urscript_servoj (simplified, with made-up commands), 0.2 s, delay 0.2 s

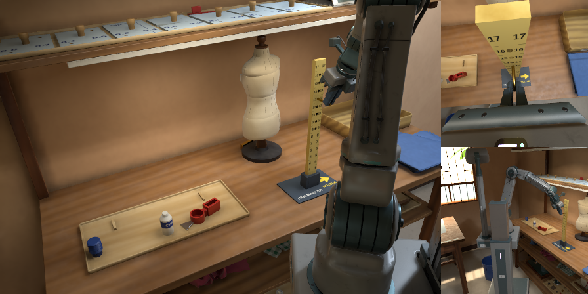R joints 101 9 2 113 28 40 -62, 54 -497 1121, 26 -39 -88, -83 -55 0, 6. Torso joints 551. Base. Camera 216 526 1533, 14 -86 -48, -99 -13 -6
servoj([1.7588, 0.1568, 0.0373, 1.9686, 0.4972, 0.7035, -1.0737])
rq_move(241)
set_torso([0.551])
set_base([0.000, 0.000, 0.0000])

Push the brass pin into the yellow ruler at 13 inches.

servoj([1.7430, 0.1737, 0.0393, 1.9442, 0.4864, 0.7015, -1.0483])
rq_move(255)
